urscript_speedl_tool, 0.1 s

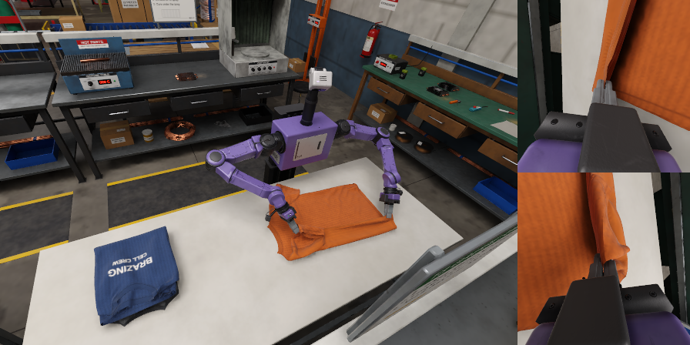R 257 1017 710, 55 73 -41, 26 -62 -74, 7. L 782 1028 836, -4 74 -67, -25 64 72, 3. Base. Camera 1909, 5 67 74, 100 -7 0

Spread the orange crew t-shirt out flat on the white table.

speedl(in_tool([-0.002, -0.075, 0.007, -0.09, 0.02, -0.02]), a=5) # right
rq_move(234) # right
speedl(in_tool([-0.001, 0.060, 0.003, 0.14, -0.01, -0.07]), a=5) # left
rq_move(253) # left
set_base([0.000, 0.000, 0.00])
